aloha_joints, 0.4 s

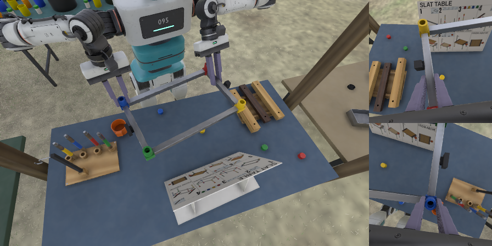R joints 130 59 -103 109 110 -99 46, 420 -286 344, 13 1 -99, 5 -100 0, 27. L joints 113 31 -88 117 84 -93 89, 467 94 320, 49 3 -87, 6 -100 0, 20. Torso joints 387. Base. Camera 863 -270 854, -44 25 -86, 45 89 3
[1.976, 0.545, -1.541, 2.040, 1.470, -1.616, 1.548, 0.16, 2.269, 1.038, -1.799, 1.897, 1.929, -1.726, 0.803, 0.21, 0.387, 0.000, 0.000, 0.000]

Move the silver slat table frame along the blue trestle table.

[1.982, 0.547, -1.540, 2.059, 1.460, -1.618, 1.564, 0.00, 2.273, 1.045, -1.796, 1.905, 1.932, -1.729, 0.799, 0.00, 0.387, 0.080, -0.007, -0.179]
